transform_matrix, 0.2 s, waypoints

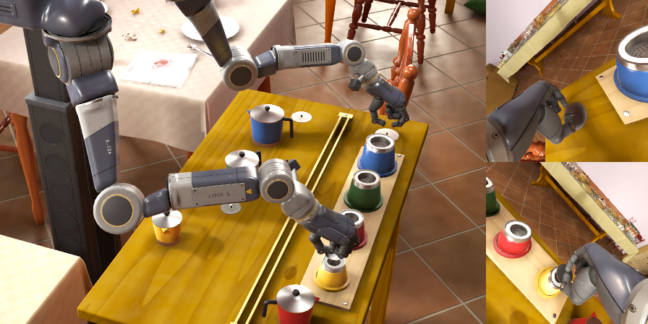R 592 -145 82, 7 2 -100, 96 28 8, 0, tips 18 37 106, 19 54 107, 7 45 63, -10 42 57, -22 42 51. L 579 457 28, 5 0 -100, -99 -12 -5, 6, tips 17 -32 106, 18 -62 108, 6 -43 74, -9 -41 66, -21 -39 60. Base. Camera 825 -1300 1159, -29 76 -59, 93 36 0
right matrix: -0.286 0.956 0.073 0.592 0.958 0.285 0.023 -0.145 0.001 0.076 -0.997 0.082; gripper: 0.000; thumb: 0.018 0.037 0.106; index: 0.019 0.054 0.107; middle: 0.007 0.045 0.063; ring: -0.010 0.042 0.057; little: -0.022 0.042 0.051
left matrix: 0.120 -0.991 0.053 0.579 -0.993 -0.120 0.000 0.457 0.007 -0.053 -0.999 0.028; gripper: 0.006; thumb: 0.017 -0.032 0.106; index: 0.018 -0.062 0.108; middle: 0.006 -0.043 0.074; ring: -0.009 -0.041 0.066; little: -0.021 -0.039 0.060
base: 0.000 0.000 0.000

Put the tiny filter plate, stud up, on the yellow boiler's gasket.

right matrix: -0.294 0.953 0.072 0.591 0.956 0.293 0.023 -0.145 0.001 0.075 -0.997 0.071; thumb: 0.018 0.041 0.104; index: 0.020 0.050 0.105; ring: -0.011 0.042 0.057; little: -0.021 0.041 0.052
left matrix: 0.103 -0.993 0.057 0.580 -0.995 -0.102 0.010 0.462 -0.004 -0.058 -0.998 0.019; index: 0.018 -0.061 0.108; middle: 0.006 -0.044 0.073; ring: -0.010 -0.041 0.066; little: -0.021 -0.039 0.059
